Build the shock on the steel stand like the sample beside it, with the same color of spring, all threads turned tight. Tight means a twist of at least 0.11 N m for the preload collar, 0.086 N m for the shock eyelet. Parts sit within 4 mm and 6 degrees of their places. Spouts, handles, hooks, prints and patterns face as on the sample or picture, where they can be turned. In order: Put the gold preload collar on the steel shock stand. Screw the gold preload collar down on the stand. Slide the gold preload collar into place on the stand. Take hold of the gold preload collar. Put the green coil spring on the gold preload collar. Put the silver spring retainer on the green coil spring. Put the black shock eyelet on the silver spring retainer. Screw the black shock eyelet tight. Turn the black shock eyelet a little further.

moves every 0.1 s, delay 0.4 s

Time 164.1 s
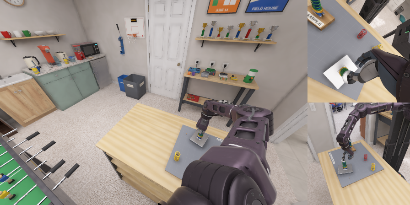C538 R586651361523591536452542423026t520523603i520561605m505561605r491534555l482533549e585571307 E458538

R510485506t503497500
R514488508t506499501
R513491508t506500501
R507495505
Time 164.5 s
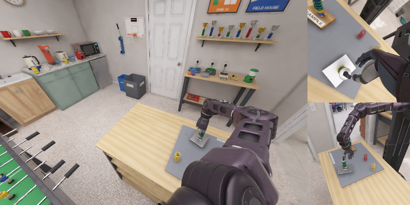C539 R585648360522591536453542423030t506518604i520561605m505561605r491534555l482533549e587572303 E458538

Rt502501500
hold
R499498498
hold
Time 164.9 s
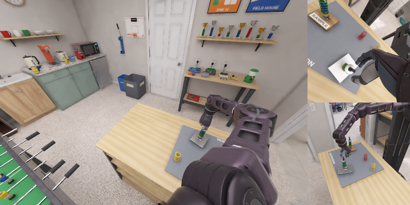C539 R591644363522591536453542423032t511516605i520561605m505561605r491534555l482533549e585570306 E458538

R499499498t500502500i500498500m500498500
R499503497500498500500t500505499i500497500
R500507496500495500500t500503500
R502510495500493500500t500504500i500498500m500499500
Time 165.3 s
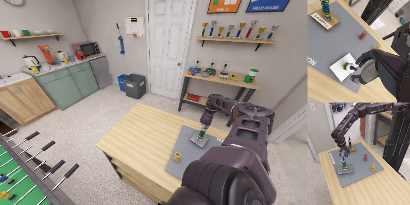C539 R591643363522591536453542423032t513517605i520561605m505561605r491534555l482533549e585570306 E458538

R502511495500493500500t500501500i500497500m500498500
R501507496501495500500t500504500i500495500m500496500
Rt500504500i500495500m500496500
R499500497i500495500m500496500
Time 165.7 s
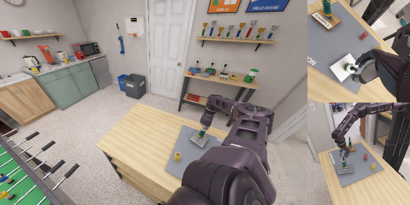C539 R591646363520591537456542421026t513521604i520559605m505559605r491534555l482533549e584570307 E458538

Rt500504500i500495500m500496500e499496502
Rt500504500i500495500m500496500
Rt500504500i500496500m500496500
Rt500499500m500496500
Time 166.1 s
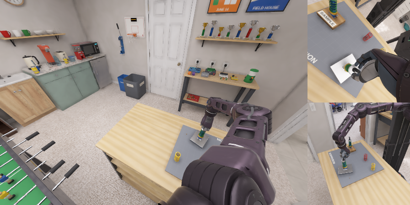C539 R592648362518590539461543418017t513525604i520554605m505555605r491534555l482533549e584570307 E458538

Rt500502499m501500500
Rt500508497i499496498m500498498r500500499
Rt500509497r500500497l500500498
R498498498500505500500t500508498m500498499
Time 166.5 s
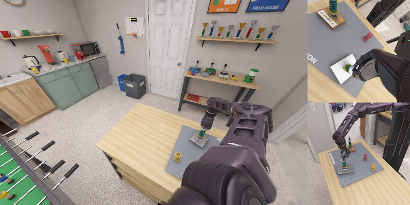C539 R592648362518590539461543419009t513527605i520548606m505551605r491534555l482533549e584569307 E458538

R497498498500511500500t501508498i499496499
R496498498500519500500t501510497i499495498m500498499r500500498l501500498
R496498499500525499500t501512496i499494498m500496499r500500498
R496498499500529500500t501513496r500500498l501500498
R496498499500530500500t502512497i499496499r500500498l500500498
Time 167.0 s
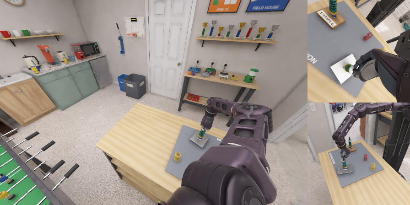C539 R592648362520591538457542420007t513529604i520547605m505549604r491534553l482533548e584569307 E458538

R496499499500530500500t502512496m499495498r500500498
R496499500500530500500t503513496r500501498l500500498
R497499500500530500500t503515495i499496498m499494497r500501498l500501499
R497498500501530500500t503516494i499495498m499493497l500501499
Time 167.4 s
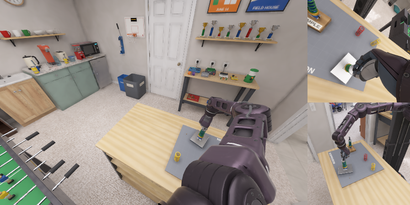C539 R592648362531591528433542439006t512529604i520546605m506550604r491534551l482533546e583569308 E458538

R497498501501530499500t503517494r500501499
R497499501500529499500m499492496l500501499
R497499501500528499500m500491496r500501499e502506496
R498499502500528500500
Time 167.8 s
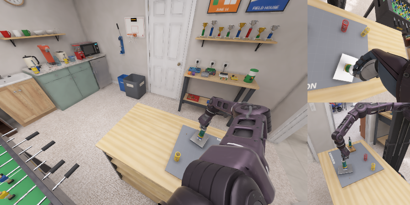C539 R591648362540591513414542472006t512529604i519546605m505550604r492534548l482534544e584570307 E458538

R498499502501528500500
R499499501501527499500e504505494
R499499501500526499500
R499499501500525500500t505517494i500497499r500501500
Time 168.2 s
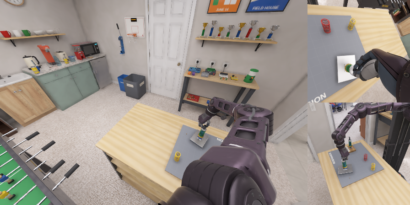C539 R591648362542591496410542507006t511529604i519545605m505551604r492535547l481535543e585572305 E458538

R499499502500523500500
R500500501500522499500m498489495
R500500501500521499500e502506496
R500500501500520499500
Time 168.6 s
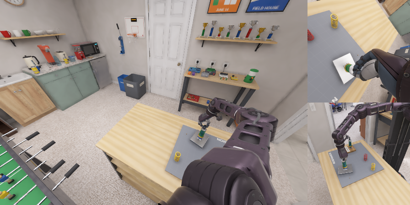C539 R591648363538591482418542539006t511529604i519544604m506552605r492535547l481535543e587574303 E458538

R500500501500520499500
R501500501500520499500t507517493i499499499m499490495
R501500501500520499500e501506496
R501500501500520499500
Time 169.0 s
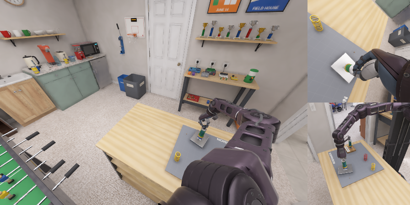C539 R591648363531591471433542562006t511529604i520544604m506552605r492536547l482535543e588575301 E458538

R501500501500521499500
R502500501500520499500
R502500501500520499500t509518493m498488495
R502500501500520499500i500500501e501504497
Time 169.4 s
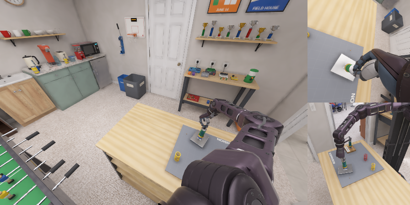C539 R591648363522591464452542577007t511529604i519544604m507553604r492536547l482535543e589577300 E458538

R502500501500521499500
R502500500499521499500
R502500500499518499500t507518493i499495497m497486494
R503501500499513499500t501510496i499496497m498487494
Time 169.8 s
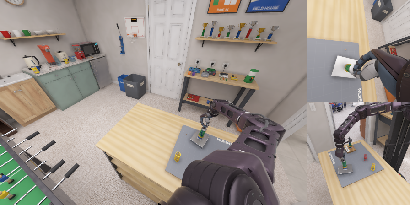C539 R591648364511591460475542587007t511528604i519544604m507553604r492536547l482535543e590577298 E458538

R503501499500508499500t499502499i500499499m500495498
Rt498494502i500500501m502506502
R501499495t498492502i500502501m501509502
Rt498490502i500504500m501509501
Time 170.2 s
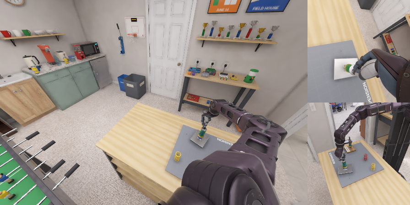C539 R591648364501591458498542591000t519536602i519544604m505550604r492536547l482535543e590577298 E458538

Rt495482503i501511500m500508501r500498502l500499503
Rt493479503i500511500m499504500r500498503
Rt491477503r500499505l501498505
Rt490481501i500504500r500499504l500500503
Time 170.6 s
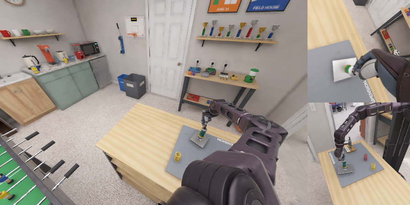C539 R590648364499591459503541591002t519536602i519547605m507554605r492536547l482535543e590577297 E458538

Rt498498500l500500502
Rt501505500r500500502l500500501
Rt502507500r500500502l500500501
hold
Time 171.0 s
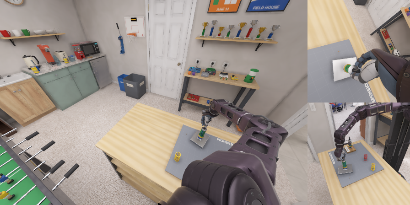C539 R591648364499591458503542591030t512516605i519558605m506560605r492534551l482533547e590577297 E458538

Rt501502500r500500502l500500501
Rl501499502
hold
hold
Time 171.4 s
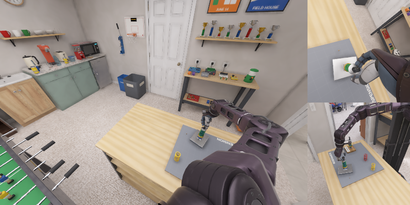C539 R591648364499591458503542591029t512518604i520559605m506560605r492534554l481534548e590577297 E458538

hold
R499499498
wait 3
R499495499t500494500i500506500m499506500
R498491498e501502498
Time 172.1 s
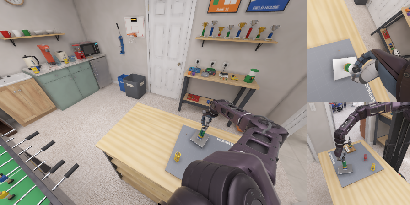C539 R591648364499591458503542591028t512519604i520559605m506560605r492534556l482533550e590577297 E458538

R496484496i500505500e503504493
R494477493e505505490
R492471487e509500484
R489467482e510500482
R487465479e510499481
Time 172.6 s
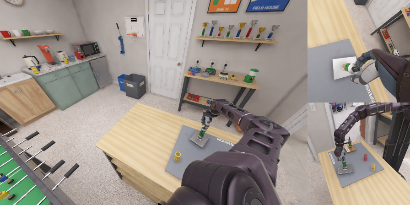C539 R591646363499591458503542591037t512514604i520564605m505565605r492534556l482533550e591578295 E458538

R488468480e508498484
R490476485e506495489
R492485490e504493495
R495493495e502495499
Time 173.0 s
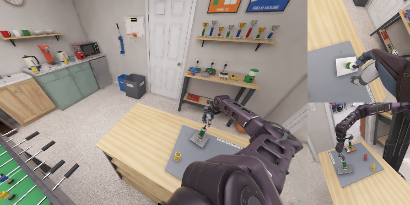C539 R588634358499591459503541591039t512513604i520565605m505566605r492534556l482533550e594579287 E458538

Re501496501
hold
R498499500
hold
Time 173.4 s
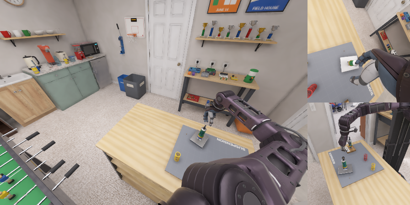C539 R585626353499591458503542591039t512513604i520565605m505566605r492534556l482533550e597577284 E458538

hold
hold
R499500500
hold
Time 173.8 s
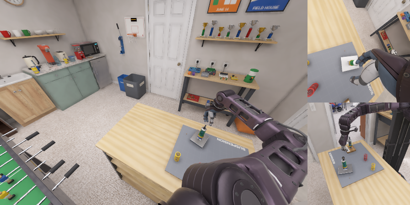C539 R584625353499591458503542591039t512513604i520565605m505566605r492534556l482533550e597576284 E458538

hold
hold
hold
hold
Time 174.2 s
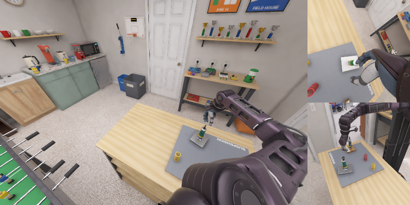C539 R584625353499591458503542591039t512513604i520565605m505566605r492534556l482533550e597576284 E458538

hold
hold
hold
hold
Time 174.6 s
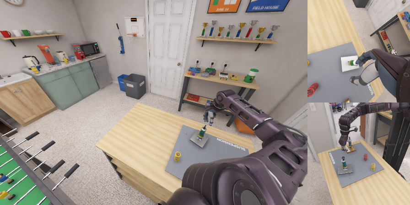C539 R584625353499591458503542591039t512513604i520565605m505566605r492534556l482533550e597576284 E458538

done
